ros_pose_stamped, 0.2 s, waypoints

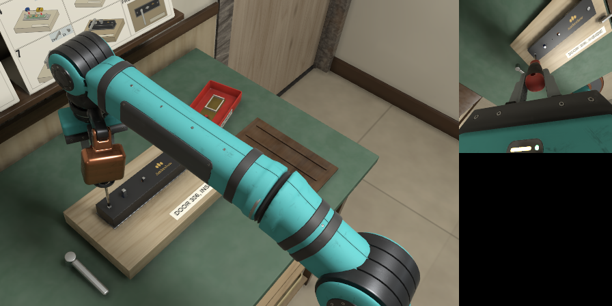R 814 117 265, 0 0 -100, -39 -92 0, 31. Base. Camera 250 427 992, 41 -52 -75, -72 -69 8
pose: {position: {x: 0.8140, y: 0.1175, z: 0.2647}, orientation: {x: -0.980, y: 0.201, z: -0.001, w: 0.001}}
gripper: {position: 0.0312}
base: {forward: 0.0000, left: 0.0000, turn_left: 0.000}

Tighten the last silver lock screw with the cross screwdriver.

pose: {position: {x: 0.8145, y: 0.1183, z: 0.2610}, orientation: {x: -0.904, y: 0.428, z: 0.000, w: -0.002}}
gripper: {position: 0.0216}
